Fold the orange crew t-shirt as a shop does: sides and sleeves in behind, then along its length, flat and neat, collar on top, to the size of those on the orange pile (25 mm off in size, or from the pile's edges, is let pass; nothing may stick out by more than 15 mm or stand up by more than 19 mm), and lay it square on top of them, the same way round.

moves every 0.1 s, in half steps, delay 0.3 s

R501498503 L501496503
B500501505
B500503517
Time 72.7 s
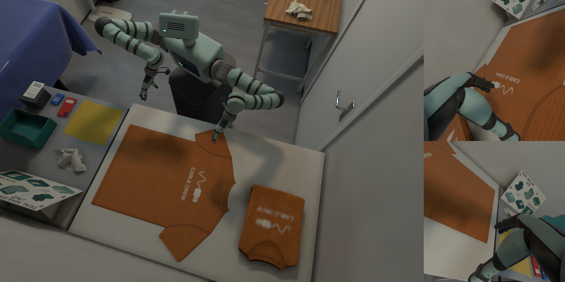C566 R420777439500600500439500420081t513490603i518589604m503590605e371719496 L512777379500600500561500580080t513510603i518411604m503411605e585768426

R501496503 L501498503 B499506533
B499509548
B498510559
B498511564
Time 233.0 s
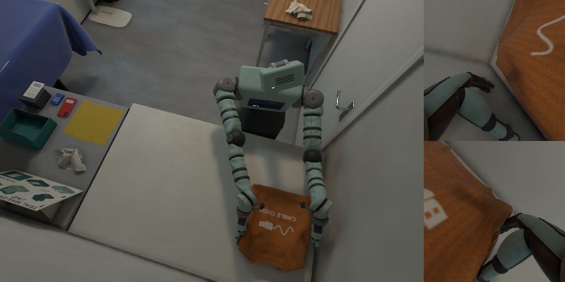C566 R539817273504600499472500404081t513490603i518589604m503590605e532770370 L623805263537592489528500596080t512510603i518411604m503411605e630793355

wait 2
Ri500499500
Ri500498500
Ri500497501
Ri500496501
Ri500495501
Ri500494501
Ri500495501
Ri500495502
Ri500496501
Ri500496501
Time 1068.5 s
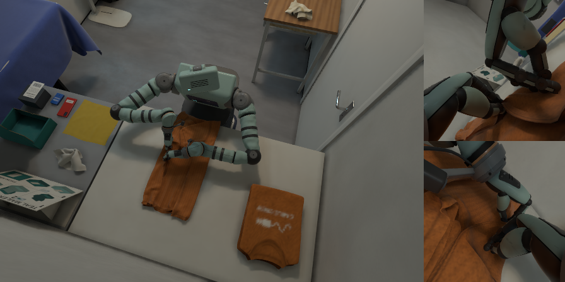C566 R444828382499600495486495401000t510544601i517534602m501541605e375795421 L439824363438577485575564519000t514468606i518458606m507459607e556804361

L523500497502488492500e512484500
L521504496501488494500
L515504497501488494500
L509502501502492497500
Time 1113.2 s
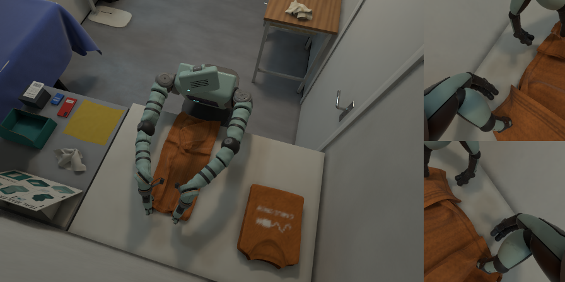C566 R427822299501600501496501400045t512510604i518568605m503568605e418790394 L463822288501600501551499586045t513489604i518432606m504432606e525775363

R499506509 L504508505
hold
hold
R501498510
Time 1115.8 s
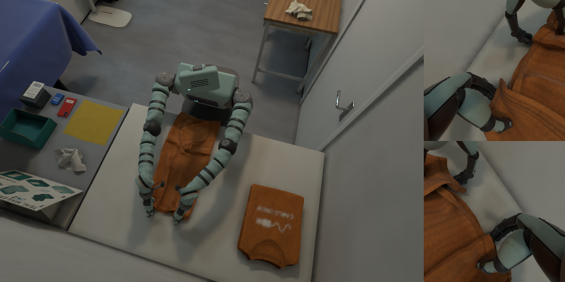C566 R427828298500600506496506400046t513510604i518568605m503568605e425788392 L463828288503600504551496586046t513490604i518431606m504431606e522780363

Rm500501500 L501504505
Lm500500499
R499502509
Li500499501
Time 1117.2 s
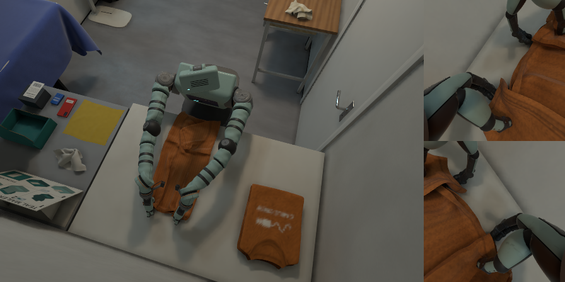C566 R427828298501600505496505400044t513511604i518568606m503568605e425788392 L463828288503600504551495586043t513489605i518432606m504433605e522780364

R500502512t500504500i500494500m500495500 L505504507t500496500i500506500m500505500
Rt500504500i500494499m500495500 L505502507t500496500i500507500m500505500
R499502509t500503500i500493499m500495500 Lt500496500i500507500m500505500
R500502512t500504500i500494500m500495500 L503504506t500496500i500507500m500505500
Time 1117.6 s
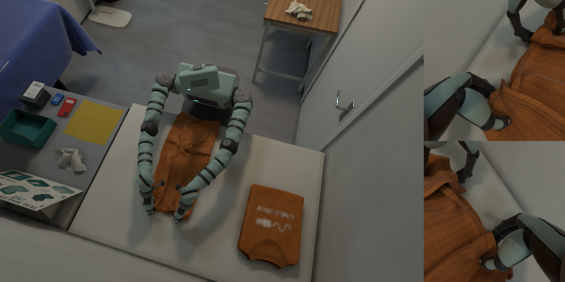C566 R427828299500600506496506400033t512516604i518562606m503561605e420791393 L464828289503600504551495586034t512485604i518438606m504439605e524779363

Rm500495500 L503504506t500496500i500507499m500505500
R499502509t500503500i500496500m500495500 L503502506t500496500i500507499m500505499
R499502509t500503500i500494500m500495500 L503502506t500496500i500507499m500506499
R499502509t500503501m500495500 L503502506t500495500i500505500m500505500
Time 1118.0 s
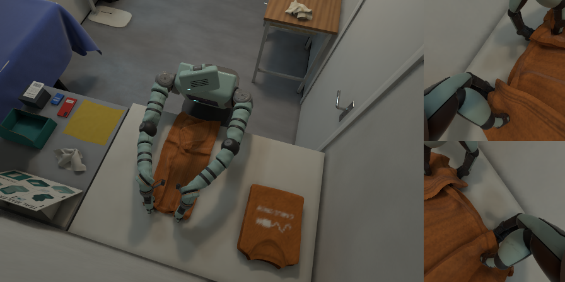C566 R427828300500600506496506400022t512521604i518555605m503555605e418793394 L464828290503600504551495586023t513482604i518446606m504445605e526778363

R499502509t500503501i500495500m500495500 L503502506t500495500i500505500m500504500
R499502509t500503501i500494500m500495500 L503502506t500495500i500505500m500505500
R499504509t500505500i500494500m500495500 L503502506t501494500i500506499m500505500
Rt500505500i500493499m500494500 Lt501494500i500506499m500505500
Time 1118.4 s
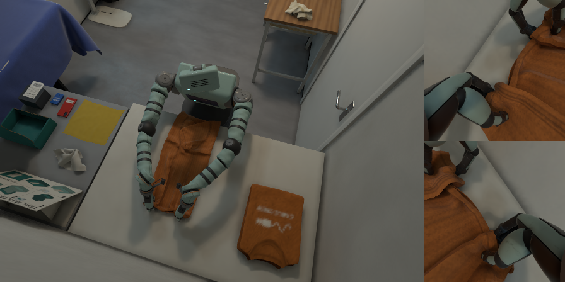C566 R427828301500600506496506400013t513524604i518549606m503550605e416794394 L465828291503600504551495586014t512479604i518453605m504451605e527777362

Rt500506500i500492498m500494500 Lt501494500i500506498m500506500
R500502504t500503500m500493499 L503504502t501498499i499505498m500507499
Rt501510497i499492497m500495497 Lt501494499m500504499
Rt502521492i498486494m501492495 Lt502484496i498509497m500505497
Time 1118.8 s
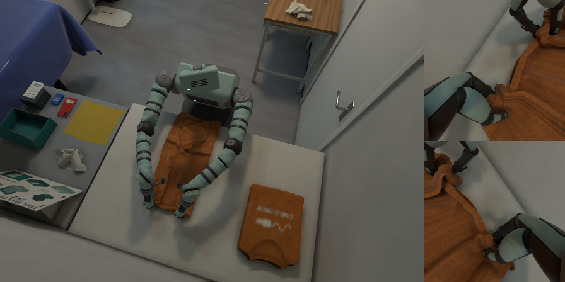C566 R427828302500600506496506400004t513528605i518545606m503545606e415795395 L465828291503600504551495586007t512476605i519457606m504455606e528777362

Rt503529488i497481491m501490494 Lt503474491i498513493m501507495
Rt503528488 Lt503470488i497516491m501508494
R499502502i500481491 L501504503
Lm499507496
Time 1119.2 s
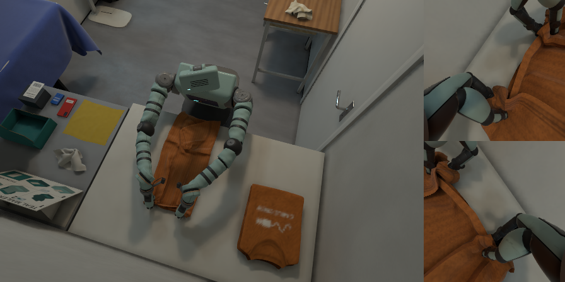C566 R427828302500600506496506400002t513528605i518543606m503542606e415795395 L465828291503600504551495586004t512476605i518461604m503458606e528777362

Lt503473489
R500502504
hold
hold
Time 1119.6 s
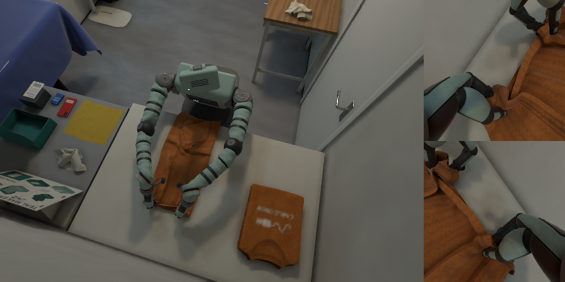C566 R427828302500600506496506400000t513529605i518541605m501542606e415795395 L465828291503600504551495586001t513473605i519460605m506459605e529777362

Rt503529488
hold
hold
Rt503529487m503489494
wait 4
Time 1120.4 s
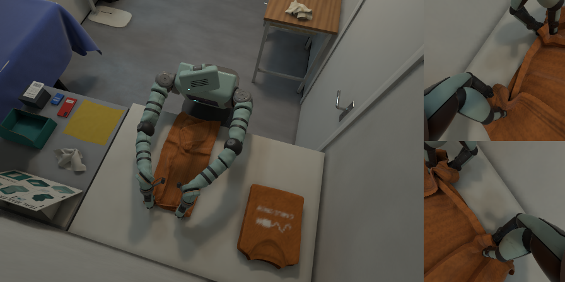C566 R427828302500600506496506400000t513529606i518542605m502542606e415795395 L465828291503600504551495586001t512473605i519460605m502460604e529777362

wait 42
R500496504497500501500 L501496503497500501500
R500490504493500500500 L501490503496500502500
R500486504491500499500 L501486503495500504500
R500482504491500499500 L501482503494500503500
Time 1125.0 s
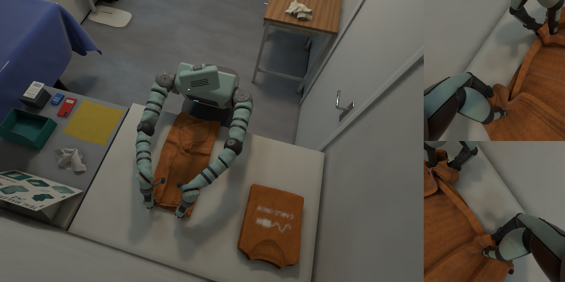C566 R427828302500600506496506400000t513529605i518541605m503542606e415795395 L465828291503600504551495586001t512473605i519460605m502460604e529777362

R498478503491500499500 L502478501493500505500
R496476502491500499500 L500478500492500507500
R496478500490502501500 L501478498490498506500
R495478497490502501500 L501478498491498504500
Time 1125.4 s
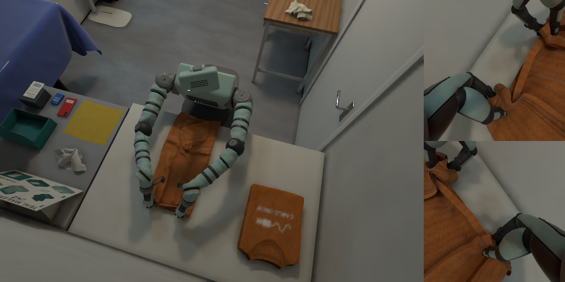C566 R427826302500600500496500400000t513529605i518541605m503542606e411797396 L465826291501600501551499586000t512473605i519460605m502461604e531774362

R495480497488502500500 L499480497493498505500
R494484499488502500500 L499484495492498507500
R494486499491502499500 L499484495490498506500
R493486496491502499500 L500484496491498504500
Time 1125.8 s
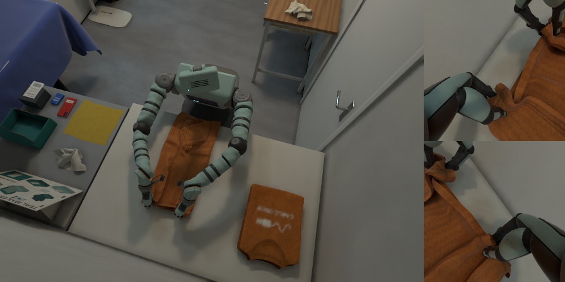C566 R426822301499600494495494400000t513530605i518541605m503542606e408797397 L465822290497600494550506586000t512473605i519460605m502461604e534772362

R495486497488502500500 L499488497491498504500
R497488498488502500500 L499490497490498506500
R495490497490502501500 L499488497490498506500
R495490497490502501500 L499490497493498505500
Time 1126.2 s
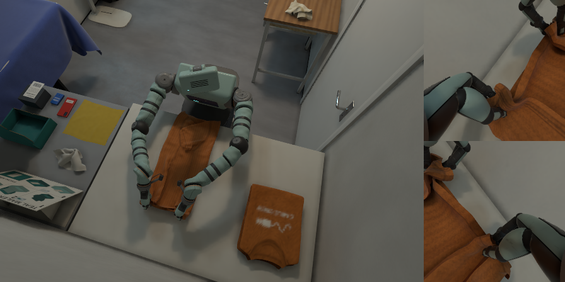C566 R424818299499599486494486401000t513530605i518541605m503542607e406797398 L464818288493599488548514586000t512473605i519460605m502461604e535770362

R497492501493502500500 L500494500495498504500
hold
L502496504498500499500
hold
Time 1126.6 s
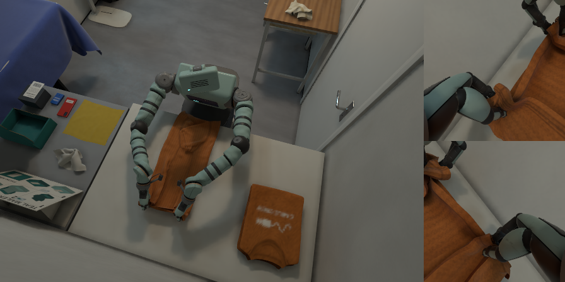C566 R423816298498598478492478403000t513530605i518541605m503542607e404798399 L463816286490598481547522586000t512473605i519460605m502461604e536769362

hold
hold
hold
R504490516 L504490516
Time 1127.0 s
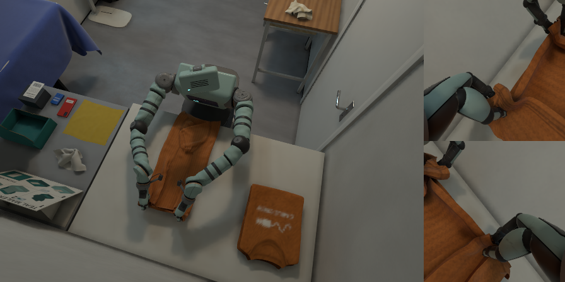C566 R423816297498597476492476403000t513530605i518541605m503542607e404799399 L464816285489597479546524586000t512473605i519460605m502461604e537769362

R507482527497500501500 L509482528497500501500e516478504
R509478533496500500500 L511476534496500502500
R509478533496500500500 L511476534496500502500
R509480533497500501500 L510480531
R510480531497500501500 L510480531497500501500
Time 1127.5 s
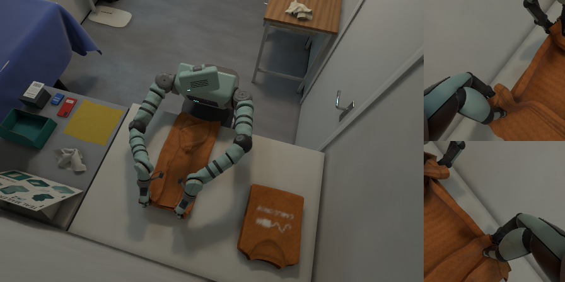C566 R423814300498597476492475403000t513530605i518541605m503542607e402800400 L464815288489597478546525586000t512473605i519460605m502461604e539765363

R510480531497500501500 L510478531497500501500
R508476530496500500500 L510478531497500501500
R508476530496500500500 L508476530496500502500
R508476530497500501500 L508476530496500502500
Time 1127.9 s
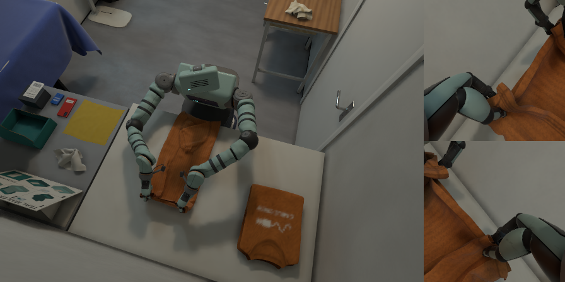C566 R426810307497596472492472404000t513530605i518541605m503542607e397801403 L467809295487596475545528585000t512473605i519460605m502461604e545760364

R508476530497500501500 L508478530496500502500
R508478530496500500500 L509478528
R508478530496500500500 L511478529497500501500
R508476530496500500500e487492506 L510476531496500502500e513484510
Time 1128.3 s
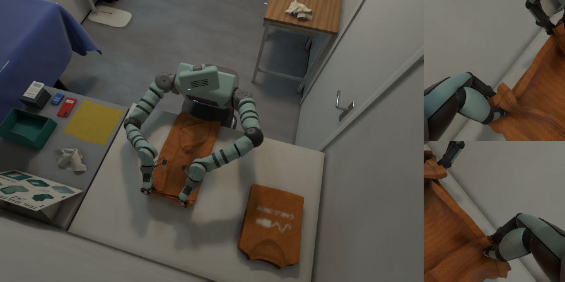C566 R427805313497595469492469405000t513530605i518541605m503542607e394802405 L468805301486595472544532584000t512473605i519460605m502461604e551756366

R508472530496500500500 L509472533496500502500
R509468533496500500500 L509470533496500502500i496517491
R511468534496500500500 L509468533496500502500
R509468533496500500500 L509468533495500501500
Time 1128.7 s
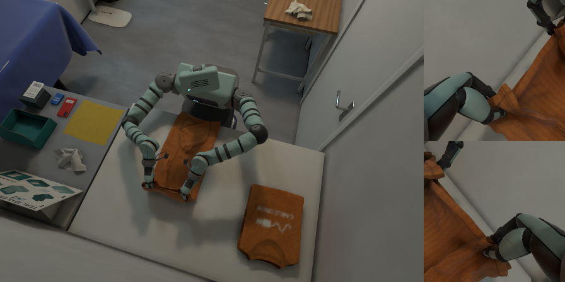C566 R429800319497594465492465407000t513530605i518541605m503542607e390801407 L470800307484594469544535583000t512473605i519460605m502461604e555752368

R510468531496500500500 L509470533
R510470531495500501500 L512470532496500502500
R509470533 L512470532496500502500
R511468534497500501500 L509468533496500502500
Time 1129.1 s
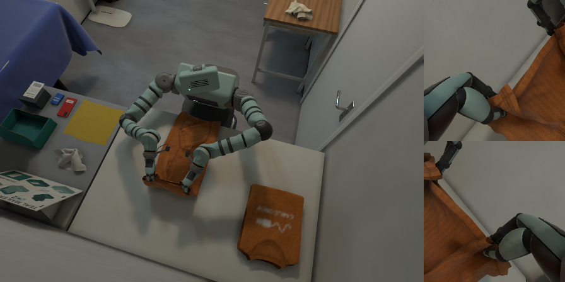C566 R431794326497592462492462408000t513530605i518541605m503542607e388799409 L472794314482592466543539582000t512473605i519459605m502461604e560748371

R511468534495500501500 L509468533496500502500
R509468533493500500500 L509468533496500502500
R509468533 L509468533495500501500
R509468533496500500500 L509468533495500501500e510484515
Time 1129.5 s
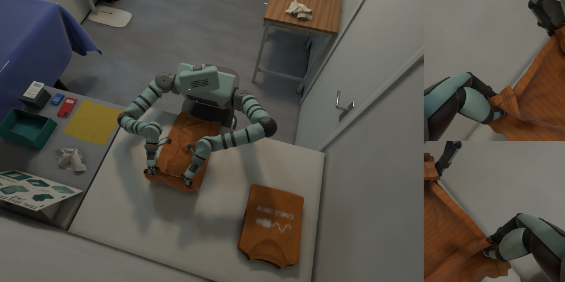C566 R433788333496591459492458409000t513530605i518541605m503542607e386796410 L474788321480591463542542580000t512473605i519459605m502461604e564746374

R509466533495500501500 L509468533496500502500
R509466533495500501500 L511466534496500502500
R511468534496500500500 L511468534496500502500
R511468534496500500500 L509468533496500502500
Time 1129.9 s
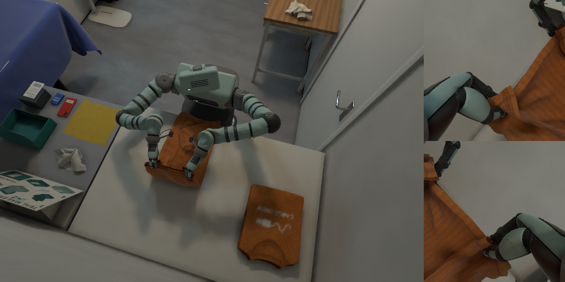C566 R435782339496589455492455411000t512530605i518541605m503542607e384793411 L476782327479589460542545579000t512473605i519459605m502461604e568742378

R509466533496500500500 L510468531495500501500
R509466533496500500500 L509468533e512504503
R509466533496500500500 L509468533496500502500e512514495
R509468533495500501500 L510468531496500502500e513510498
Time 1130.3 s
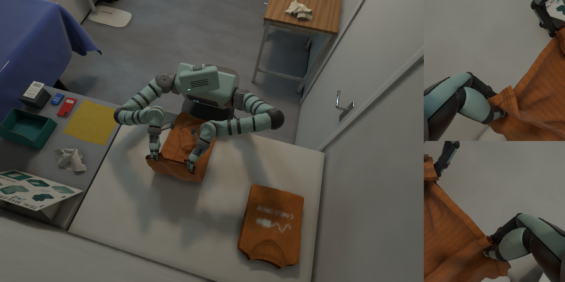C566 R437775345495587451492451413000t512530605i518541605m503542607e383789412 L478775334477587457541549577000t512473605i519459605m502461604e572740381

R509468533 L510466531496500502500e510502503
R511466534496500500500 L509466533495500501500t503473489m502507497e510502503
R511464534496500500500 L511466534e506504501
R509466533496500500500 L509466533497500501500
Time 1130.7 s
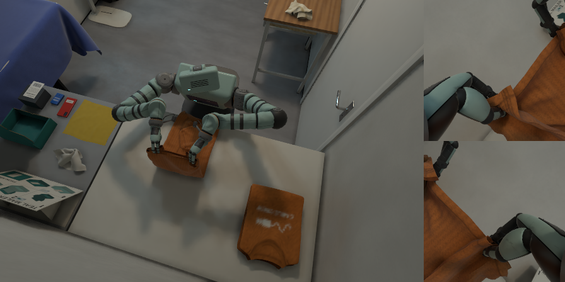C566 R439768353495585448492447415000t512530605i518541605m503542607e382783413 L480768341476585454540552575000t512473605i519459605m502461604e575740382

R509466533496500500500 L509466533496500502500t504472489e505500503
R509468533497500501500 L508468530496500502500m502508496e504504500
R505478519 L505480519e501504498
hold
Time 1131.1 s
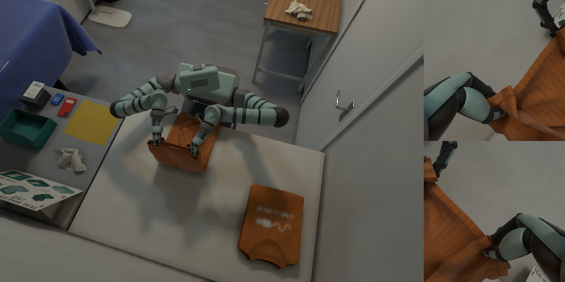C566 R441761360495583445492445417000t512530605i518541605m503542607e382776414 L482760348475583451539555574000t512472605i519459605m502461605e577740384

Lt503472488
R501498503
hold
L501496505
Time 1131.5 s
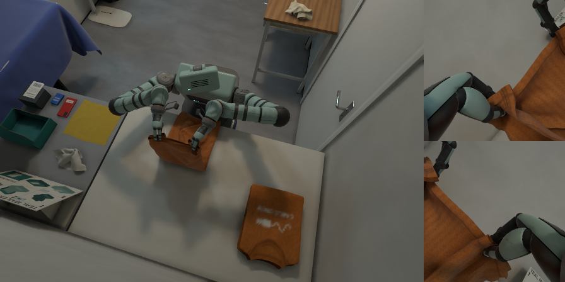C566 R442757363495583444492444417000t512530605i518541605m503542607e382771415 L483757351474583450539556573000t513472605i519459605m507460606e578740384

hold
R501496503
hold
hold
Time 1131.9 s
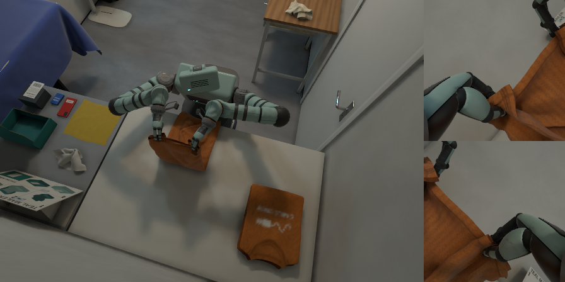C566 R442757363495583444492444417000t512530605i518541605m503542607e382771415 L483757351474583450539556573000t513472605i519459605m507460606e578740384

R501496503
hold
hold
hold
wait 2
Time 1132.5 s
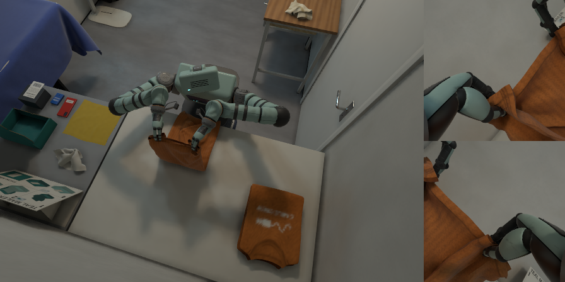C566 R442757363495583444492444417000t512530605i518541605m503542607e382771415 L483757351474583450539556573000t513472605i519459605m507460606e578740384

R501498503 L499498502
Re501510498 Le498498496
R502500501e499508502 L502500501e499490497
Re498504508 L501500503e500482500
Re497504512 Le499476502
Re498504515 Le499472502
Re499502518 Le498468503
